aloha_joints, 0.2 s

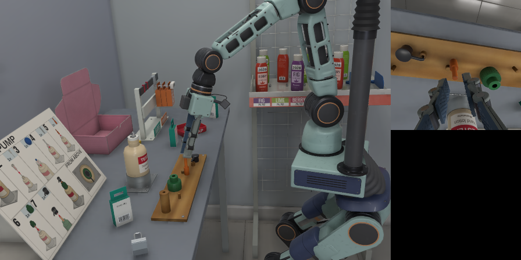R joints -25 6 17 114 -4 42 3, 390 315 97, 24 20 -95, -66 76 0, 25. Torso joints 219. Base. Camera -109 1242 574, 42 -83 -37, -90 -42 -7
[-0.442, 0.107, 0.298, 1.991, -0.063, 0.732, 0.059, 0.18, 0.219, 0.000, 0.000, 0.000]

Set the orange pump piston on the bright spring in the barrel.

[-0.449, 0.138, 0.296, 2.005, -0.080, 0.691, 0.075, 0.18, 0.219, 0.000, 0.000, 0.000]
